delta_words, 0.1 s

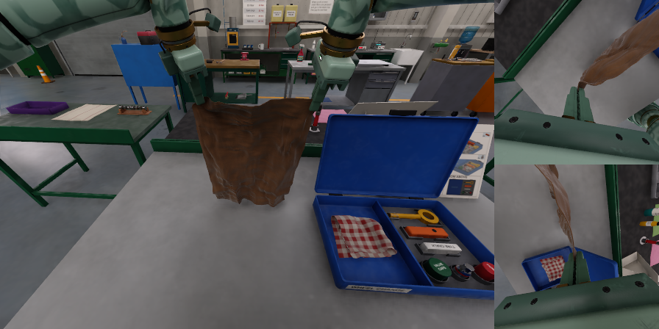R 165 153 431, -3 96 29, 5 -29 96, 2. L -121 143 450, 7 95 29, 51 22 -83, 2. Base. Head 4 38. Camera 582, 0 62 78, 100 0 0

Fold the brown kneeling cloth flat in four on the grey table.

R right 2 down 24 near 44 tipnear 1 close 2 L left 1 down 24 near 44 tipnear 2 close 2 B500500500 E500500
